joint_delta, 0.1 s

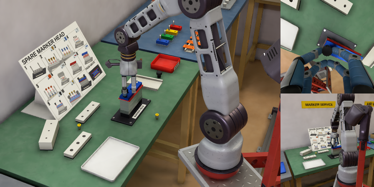R joints 65 13 119 0 49 47, 478 -397 142, 0 1 -100, -37 -93 -1, 21, tips 18 -18 147, 18 19 146, -18 5 142, -18 -5 142. Torso joints 378. Base. Camera 1003 908 1078, -33 -76 -56, -91 41 0

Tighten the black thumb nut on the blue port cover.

R491497507497494696485t501522490i500471487m500484491r500515492 B500500500
